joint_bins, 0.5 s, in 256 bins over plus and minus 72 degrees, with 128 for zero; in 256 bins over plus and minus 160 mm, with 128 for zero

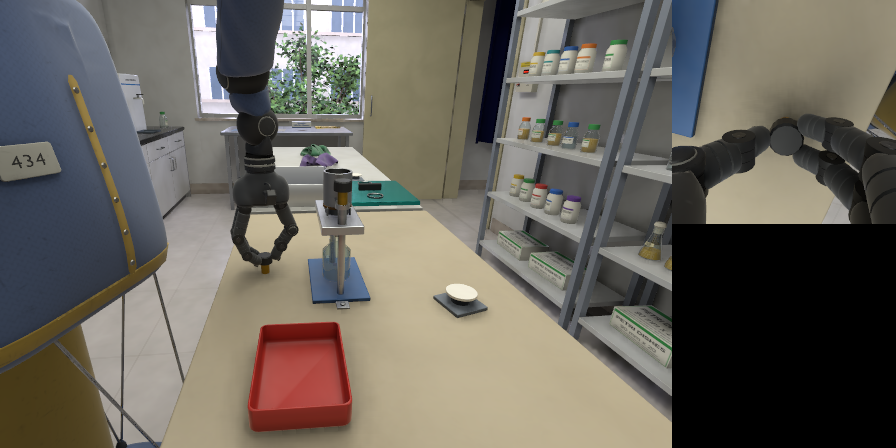R joints 127 -16 -106 126 -49 13 19, 329 249 47, 0 0 -100, -83 -55 0, 20, tips 0 -23 176, 15 21 178, -15 19 177. Torso joints 558. Base. Camera 626 -398 368, -20 92 -34, 97 22 2

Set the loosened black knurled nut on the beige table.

128 128 128 128 128 128 129 44 128 111 133 128 140 131 128 142 132 128 128 128 128
